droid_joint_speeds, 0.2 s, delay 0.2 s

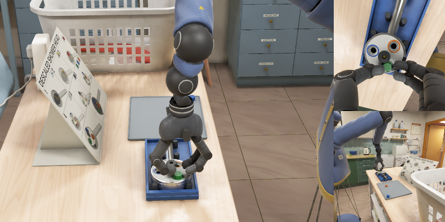R joints 119 2 -111 119 -59 16 -4, 522 165 65, 1 0 -100, -86 -51 0, 19, tips 0 -22 159, 15 20 160, -15 20 161. Torso joints 611. Base. Camera 291 1280 881, 20 -85 -49, -97 -23 0

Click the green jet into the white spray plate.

[-0.01, -0.02, -0.05, 0.04, 0.05, -0.06, 0.04, 0.87, 0.000, 0.000, 0.000, 0.000, 0.000, 0.000, 0.000, 0.000, 0.000, 0.005, 0.000, 0.000, 0.00]
